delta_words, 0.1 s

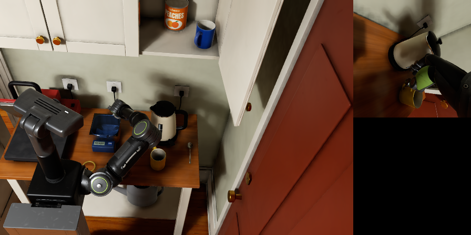R -90 1282 1041, 12 96 -25, 78 6 62, 22, tips 17 32 112, 26 71 114, 6 70 114, -12 46 63, -25 44 58. Camera 1444, 6 75 66, 100 -8 0

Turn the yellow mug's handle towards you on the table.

R right 28 down 4 near 20 tipnear 1 cw 9 tipright 3 open 5t500496501i500501500m500502500r500500501l500500500
